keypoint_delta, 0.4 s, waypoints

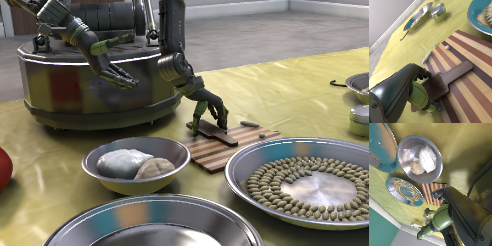R -137 226 1054, 97 1 -22, -1 100 0, 96, tips 15 -12 123, 21 106 124, 4 106 125, -13 107 122, -28 104 102. L 59 461 1199, 0 100 -1, -86 0 -50, 82, tips 12 1 125, 20 -96 127, 3 -95 125, -13 -97 121, -28 -96 106. Camera 490, -1 35 94, 100 3 0

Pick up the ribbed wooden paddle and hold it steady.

R500500500500500499500500499 L498500501505500503498499498t502495500i501492498m501509501r500510500l500510503
